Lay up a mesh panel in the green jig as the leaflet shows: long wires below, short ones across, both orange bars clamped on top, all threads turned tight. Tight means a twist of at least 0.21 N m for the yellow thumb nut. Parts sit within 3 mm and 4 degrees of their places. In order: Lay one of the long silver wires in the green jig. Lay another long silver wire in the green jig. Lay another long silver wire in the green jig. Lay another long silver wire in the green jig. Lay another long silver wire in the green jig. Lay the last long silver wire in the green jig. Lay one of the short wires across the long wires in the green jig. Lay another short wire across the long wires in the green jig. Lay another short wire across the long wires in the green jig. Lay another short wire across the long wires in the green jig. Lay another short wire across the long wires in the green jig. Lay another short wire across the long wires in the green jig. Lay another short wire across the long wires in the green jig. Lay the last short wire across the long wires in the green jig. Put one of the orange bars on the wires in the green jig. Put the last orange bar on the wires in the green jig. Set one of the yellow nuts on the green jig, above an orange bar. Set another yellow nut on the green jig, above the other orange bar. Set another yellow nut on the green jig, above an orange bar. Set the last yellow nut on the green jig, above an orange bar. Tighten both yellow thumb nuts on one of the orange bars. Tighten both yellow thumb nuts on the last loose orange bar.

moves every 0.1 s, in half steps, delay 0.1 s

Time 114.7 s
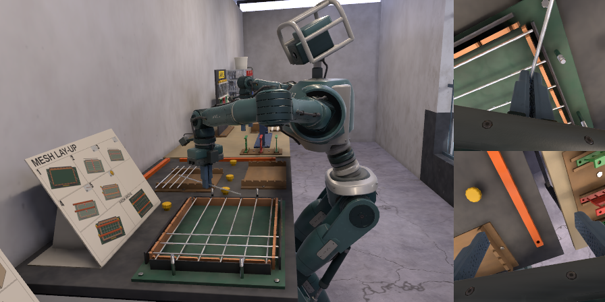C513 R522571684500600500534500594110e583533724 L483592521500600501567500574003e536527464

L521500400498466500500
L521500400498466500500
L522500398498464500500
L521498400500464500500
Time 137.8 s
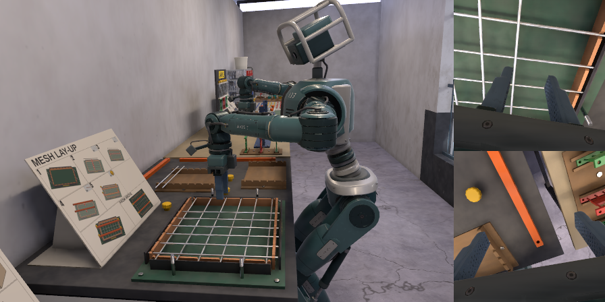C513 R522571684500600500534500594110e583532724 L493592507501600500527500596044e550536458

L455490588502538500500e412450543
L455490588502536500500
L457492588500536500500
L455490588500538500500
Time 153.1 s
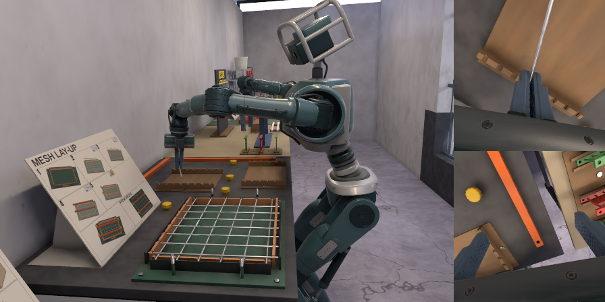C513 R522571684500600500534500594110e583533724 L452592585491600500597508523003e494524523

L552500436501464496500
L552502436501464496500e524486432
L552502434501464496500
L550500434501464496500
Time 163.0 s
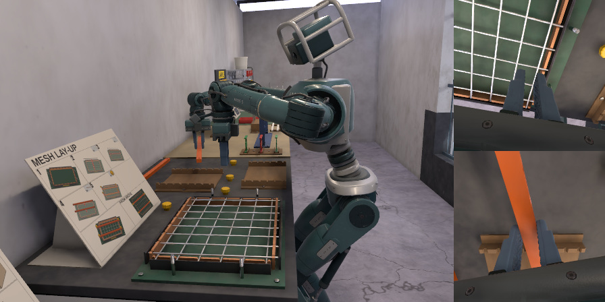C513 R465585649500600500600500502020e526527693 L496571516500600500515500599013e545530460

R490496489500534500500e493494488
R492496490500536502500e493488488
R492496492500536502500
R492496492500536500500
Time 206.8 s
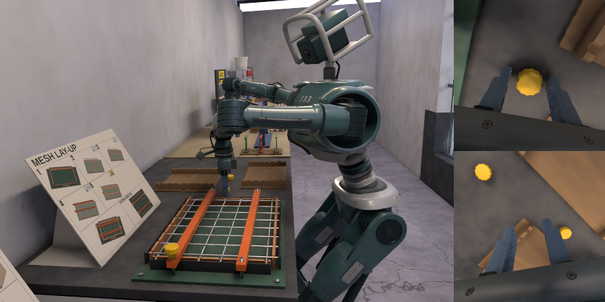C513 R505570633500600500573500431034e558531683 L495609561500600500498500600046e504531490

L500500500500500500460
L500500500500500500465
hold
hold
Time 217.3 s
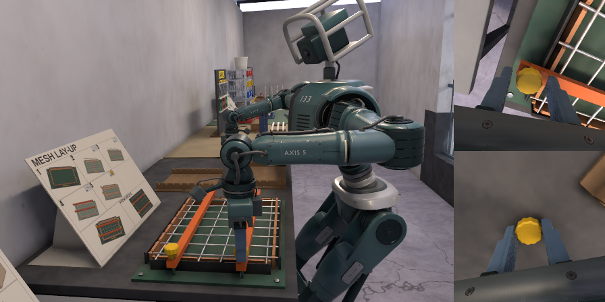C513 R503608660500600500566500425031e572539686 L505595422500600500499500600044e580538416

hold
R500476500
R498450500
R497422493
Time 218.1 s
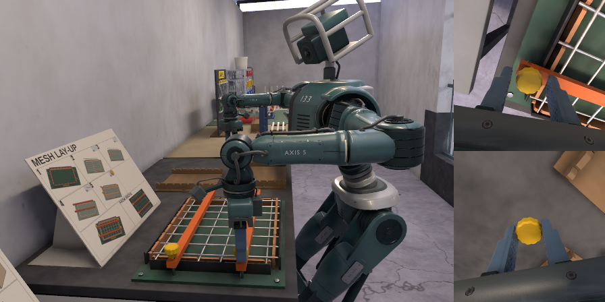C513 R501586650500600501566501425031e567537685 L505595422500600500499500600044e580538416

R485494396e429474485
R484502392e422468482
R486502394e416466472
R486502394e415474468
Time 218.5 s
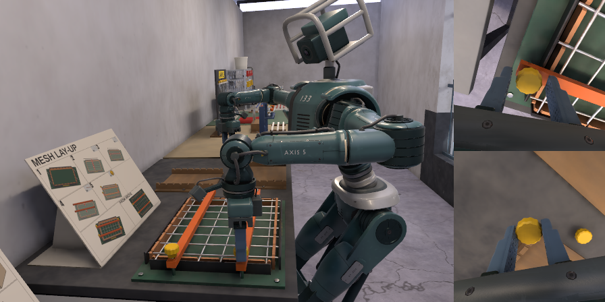C513 R498586627500600501566501425031e550531681 L505595422500600500499500600044e580538416

R484502392e406474453
R486504394498502500500e411474448
R486504394
R484502392
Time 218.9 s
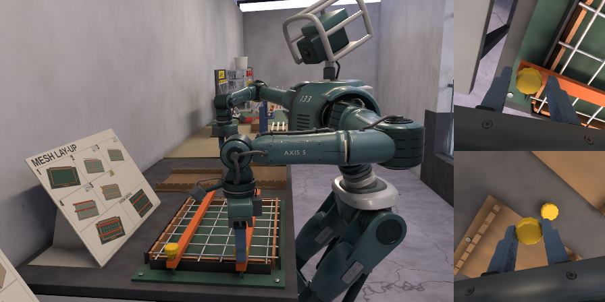C513 R495586604500600501565500424031e530525669 L505595422500600500499500600044e580538416

R484502392
R484502394
R484502394
R484502394e441486408
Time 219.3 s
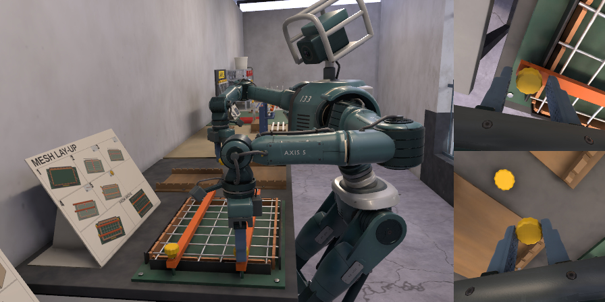C513 R492587580500600500565500424031e513523651 L505595422500600500499500600044e580538416

R484504392
R484502394
R485502396
R484502394
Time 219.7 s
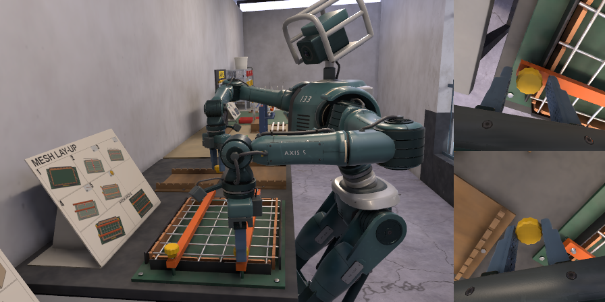C513 R488587557501600500565500424031e503522629 L505595422500600500499500600044e580538416

R485504398
R488502419
R492500445
R496500472
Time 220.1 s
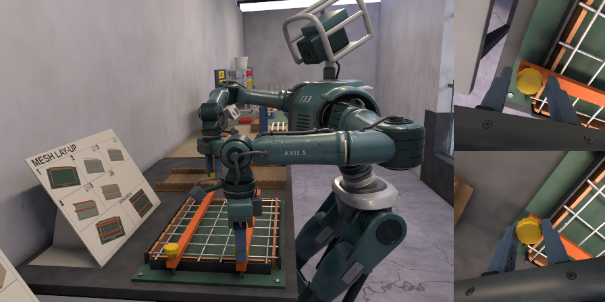C513 R486588539501600500565500424031e500523612 L505595422500600500499500600044e580538416

R498500491
hold
hold
hold
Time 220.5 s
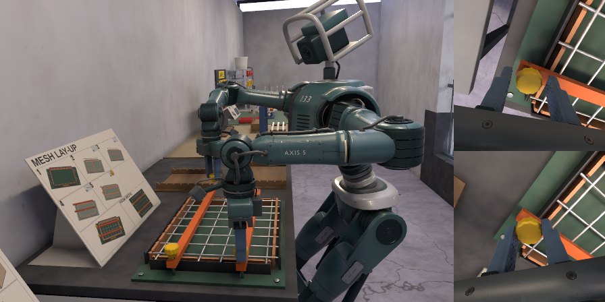C513 R486588538500600500565500424031e500524611 L505595422500600500499500600044e580538416

hold
R500500502
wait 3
R493516496
R487532495500500502500
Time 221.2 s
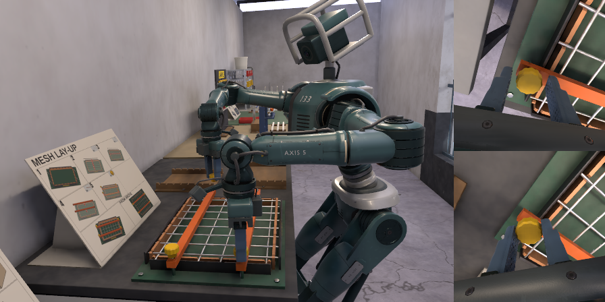C513 R486588538500600500565500424031e500524611 L505595422500600500499500600044e580538416

R489530495
R494520499
R498514500
R500512500
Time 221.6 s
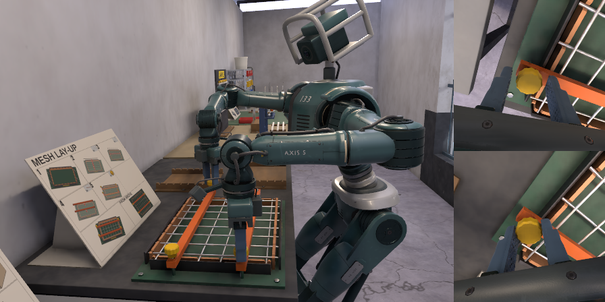C513 R484594537500600500565500424031e499527610 L505595422500600500499500600044e580538416

R500506498
R500506498500500500500
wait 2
R500500498
R500496498
hold
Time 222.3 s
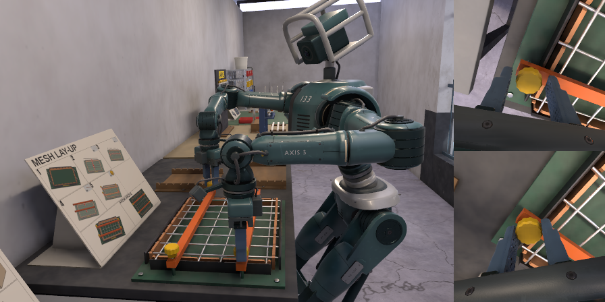C513 R484594537500600500565500424031e499527610 L505595422500600500499500600044e580538416

hold
R500496498500500500513
hold
hold
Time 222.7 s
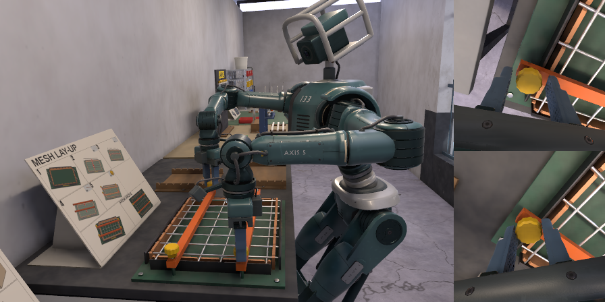C513 R484594537499600500566500424041e499527610 L505595422500600500499500600044e580538416

hold
hold
hold
R500476502
R502452509500500500508
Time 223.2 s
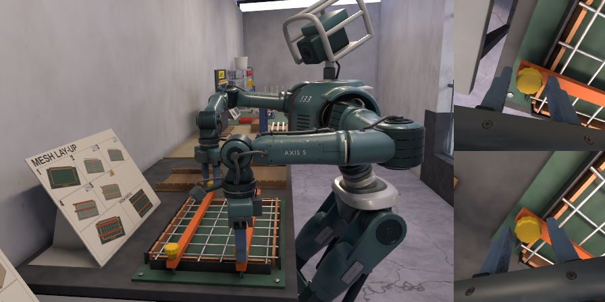C513 R484592537500600500565500424044e499526610 L505595422500600500499500600044e580538416

R511452542500506500500
R517468576500512500500
R522490600500516500500
R524506606500518498500e527490605
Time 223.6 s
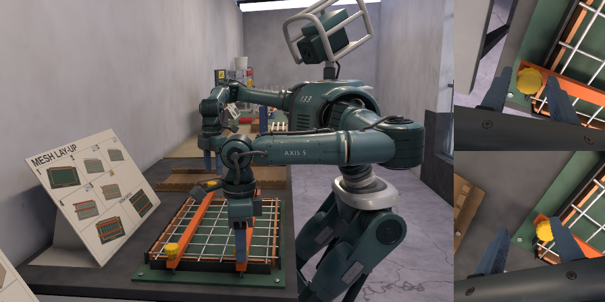C513 R486585548499600500561500421052e501522619 L505595422500600500499500600044e580538416

R528514609500518498500
R528514609500518498500
R528514609500516498500
R526514609502516499500
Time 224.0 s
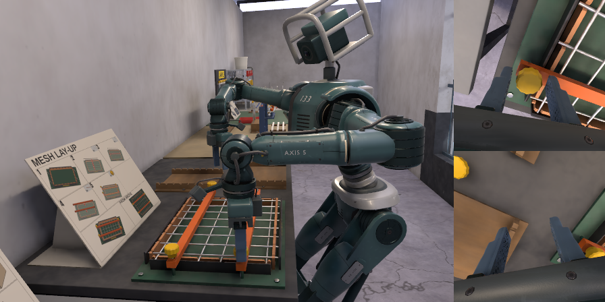C513 R492587572500600499550500413052e508521642 L505595422500600500499500600044e580538416

R526514609502516500500
R525512604500516500500
R520510583500514498500
R513508559502510499500e546502542
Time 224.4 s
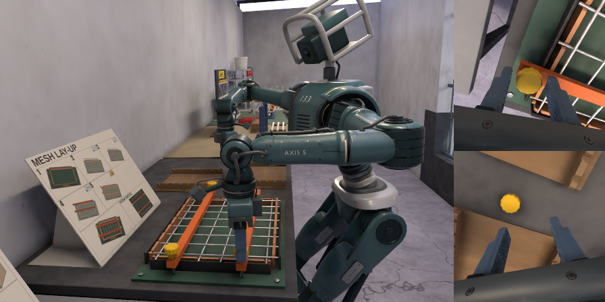C513 R498590596500600499538499408052e526526666 L505595422500600500499500600044e580538416

R508504529e524496520
Re505502505
R500500500
hold
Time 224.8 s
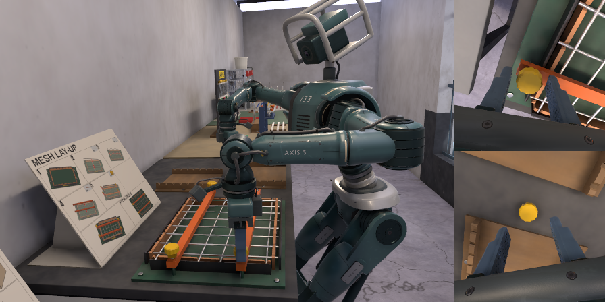C513 R499591600500600500536500407052e529526668 L505595422500600500499500600044e580537416

R500502500500500500494
R500514500
R498532501
R498546500
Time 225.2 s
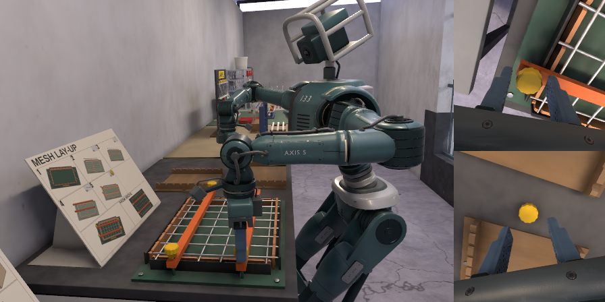C513 R499594600500600500536500407046e528527668 L505595422500600500499500600044e580537416

R500552500
R500548500
R500540500
R500534500
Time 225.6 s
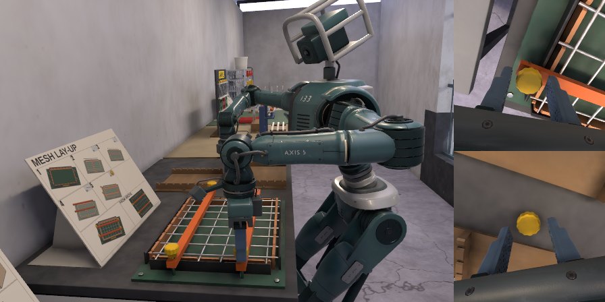C513 R498603600500600500536500407046e527531668 L505595422500600500499500600044e580537416

R500528500
R500516500
hold
hold
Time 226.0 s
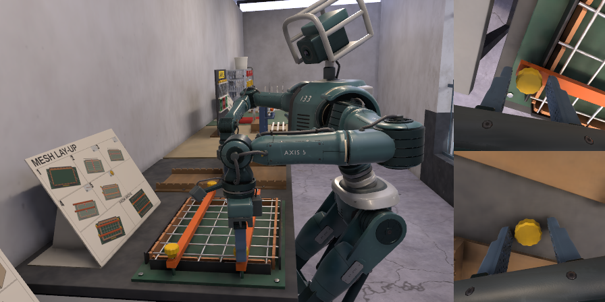C513 R499608600500600500536500407046e526533667 L505595422500600500499500600044e580537416

hold
R500500500500500500460
R500500500500500500460
R500500500500500500460
R500500500500500500466
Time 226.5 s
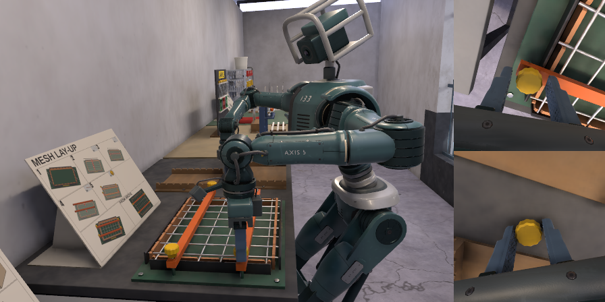C513 R499608600500600500536500407031e526533667 L505595422500600500499500600044e580537416

hold
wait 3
R500476500
R500452500
R501424494e507466504
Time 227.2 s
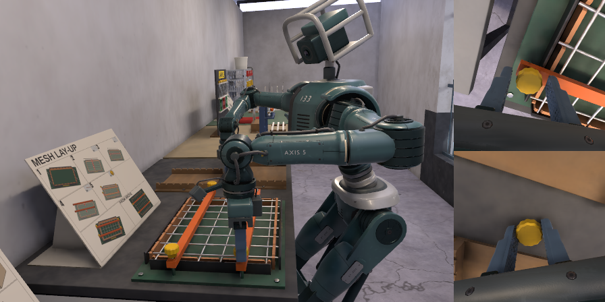C513 R499605600500600500536500407031e527532668 L505595422500600500499500600044e580537416

R504412484e501458496
R514420458e481460477
R524444432e461464458
R531472413e445468438
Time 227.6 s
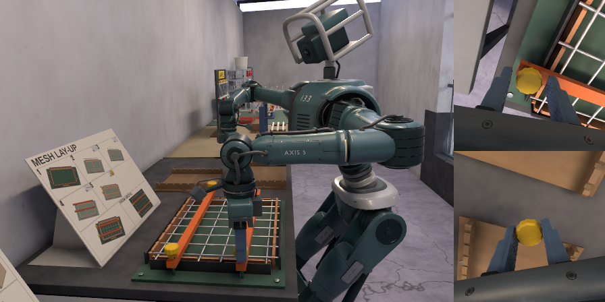C513 R501588594500600500536500407031e523523663 L505595422500600500499500600044e580537416

R535492403
R535502401
R536504400498502500500
R536506400
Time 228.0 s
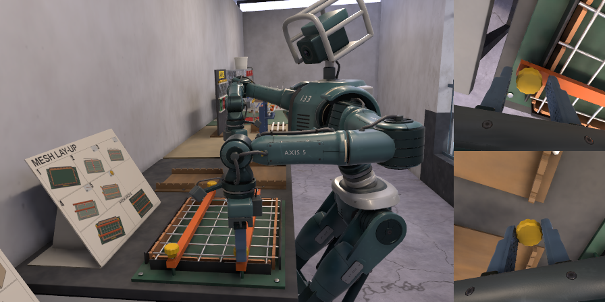C513 R508586573500600501536501407031e510519644 L505595422500600500499500600044e580537416

R535506401
R535504403e467490394
R535504401
R535504401
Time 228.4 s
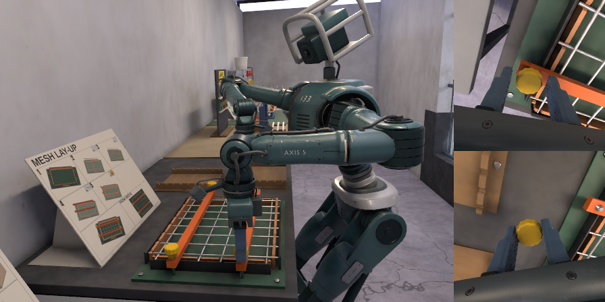C513 R516587552500600500535500406031e502518621 L505595422500600500499500600044e580537416

R532504409
R526504426
R518502449
R510500474
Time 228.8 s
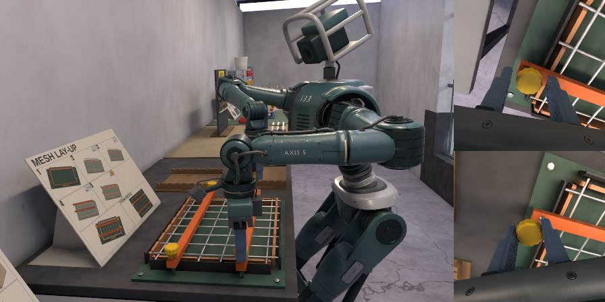C513 R522588534500600500535500407031e501518603 L505595422500600500499500600044e580537416

hold
hold
hold
R492516500
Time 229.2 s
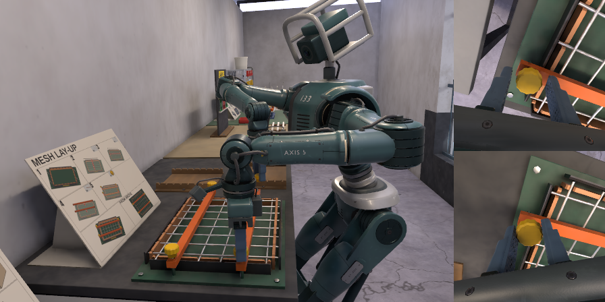C513 R523588532500600500535500406031e501519602 L505595422500600500499500600044e580537416

R484532500
R488530499
R494520501
R498514500
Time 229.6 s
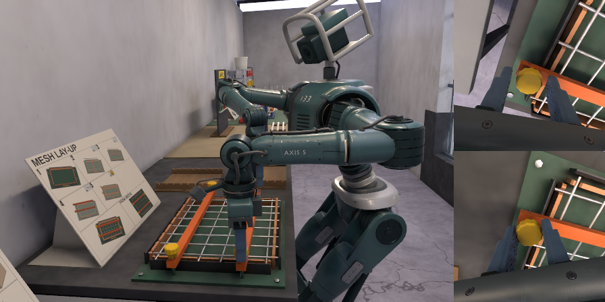C513 R521593532500600500535500407031e500522602 L505595422500600500499500600044e580537416

R498512500
hold
R498504500
hold
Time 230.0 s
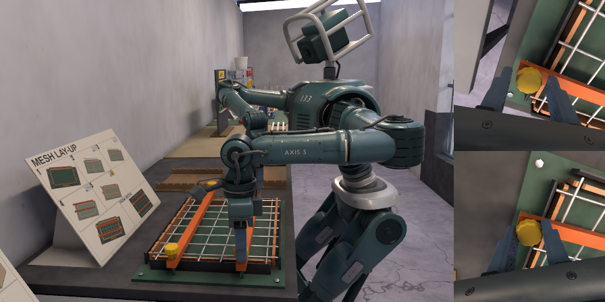C513 R521595532500600500536500407031e500522602 L505595422500600500499500600044e580537416

hold
R498500500
R498496500
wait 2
R500496500502500500513
hold
R500498500
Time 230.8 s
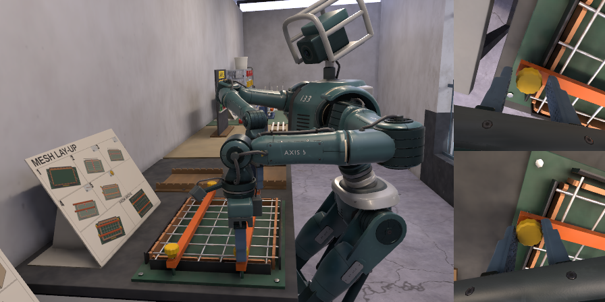C513 R521594532500600501536501407040e500522601 L505595422500600500499500600044e580537416

hold
hold
hold
R500476500 L500476500
R496454501 L496454501500500500503
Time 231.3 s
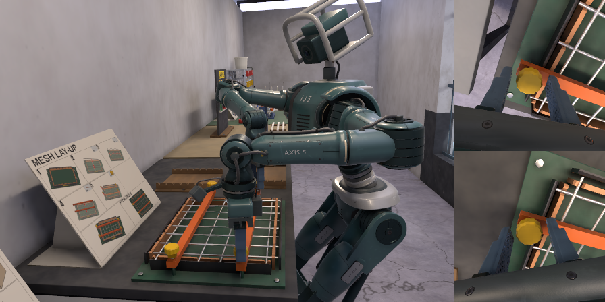C513 R521592532500600501536501407044e501521602 L505593422500600500499500600044e580537416

R477450503500490500503 L476450505500490500500
R452460505500478500500 L453460507500478500500
R432480511500470500500 L434482509500470498500
R421496512498466500500 L421498512500466500500
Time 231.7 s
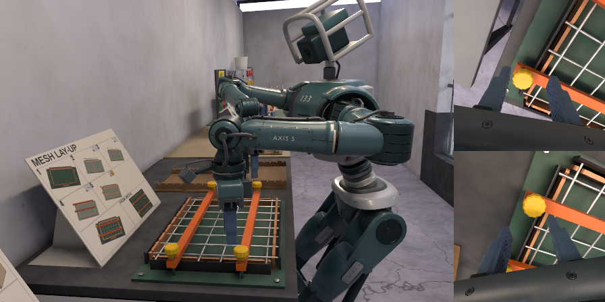C513 R512584533500600501548501412047e501519606 L496585423500600500485500599047e571534417

R417506513498464500500 L417506513500464500500
R417508511500462500500 L417506513500462500500
R419506512500462500500 L419506512500464500500e419486528
R421506512500464500500 L421506512500466500500e427486532
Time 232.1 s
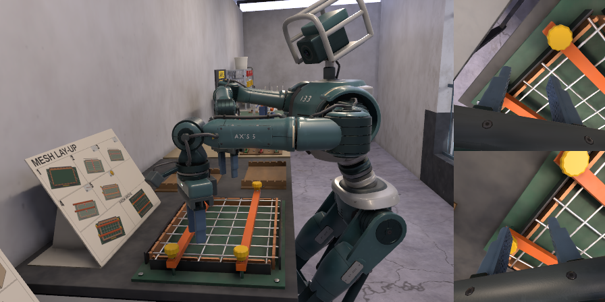C513 R494585536501600500570500429047e500523610 L478587426501600500459500591047e553531422

R438506510500472502500 L439502508500472502500e442488528
R457504506500480502500 L457504506500480502500
R479500503 L479502503500490502500
R494500501 L494500501
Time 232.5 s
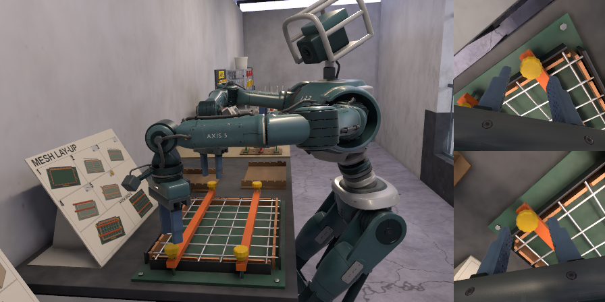C513 R484586537500600500580500441047e500525611 L468587428500600500445500583047e543530426

hold
R500500500
R500502500500498500500 L500502500500500500500
R500510500500494500500 L498512500500494500500
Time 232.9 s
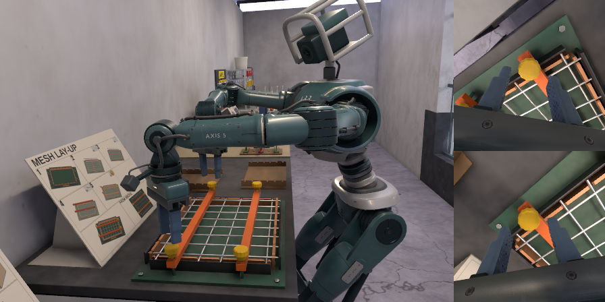C513 R484586537500600500580500441047e500525611 L468587428500600500445500583047e543530426

R502520500500488500500 L499520498500488500500
R502524500500486500500 L500524498500486500500
R502522500500486500500 L500522498500486500500
R500520500500486500500 L500520500500486500500
